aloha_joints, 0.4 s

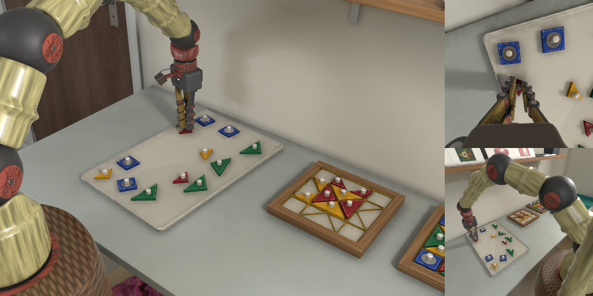R joints -29 44 21 66 -1 49 31, 661 353 35, 0 -1 -100, -2 -100 1, 12. Torso joints 166. Base. Camera -62 -757 832, 51 66 -56, 80 -61 1
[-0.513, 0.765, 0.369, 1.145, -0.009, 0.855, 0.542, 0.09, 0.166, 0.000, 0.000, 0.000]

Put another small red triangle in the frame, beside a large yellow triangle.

[-0.509, 0.746, 0.362, 1.152, 0.002, 0.874, 0.531, 0.07, 0.166, 0.000, 0.000, 0.000]
